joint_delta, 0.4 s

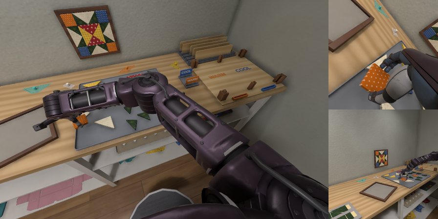R joints 85 -13 -98 68 52 -67 73, 517 231 67, 1 0 -100, 95 32 1, 51, tips 13 7 105, 20 71 105, 5 71 105, -8 35 51, -18 34 46. Torso joints 623. Base. Head -17 52. Camera 124 -22 517, 59 -18 -78, -29 -96 0

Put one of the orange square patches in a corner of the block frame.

R499495500493501501497485t500505500i500498500m500497499r500500500l500500500 B509530503
